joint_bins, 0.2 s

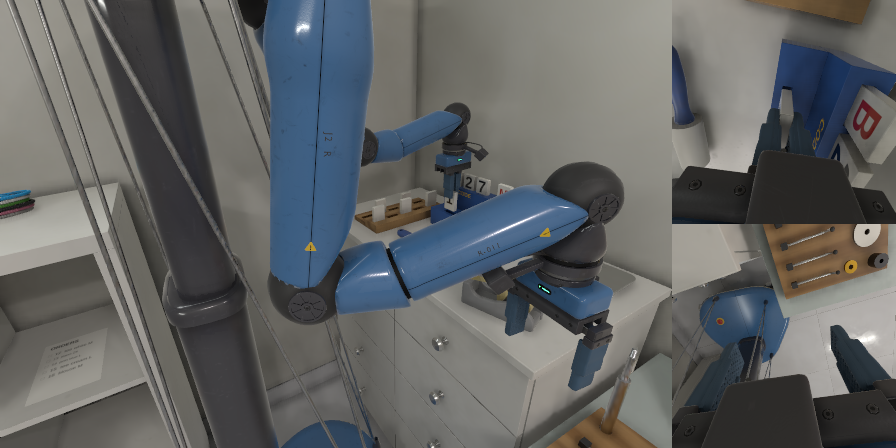R joints 18 -17 129 0 -112 -18, 305 -290 133, 0 0 -100, 0 -100 0, 94. L joints 9 25 76 0 -101 88, 583 291 122, 0 0 -100, 99 12 0, 11. Torso joints 845. Base. Camera -62 -545 512, 28 86 -42, 94 -34 -7

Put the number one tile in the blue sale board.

128 128 128 128 128 128 255 128 129 124 128 131 128 0 128 128 128 128
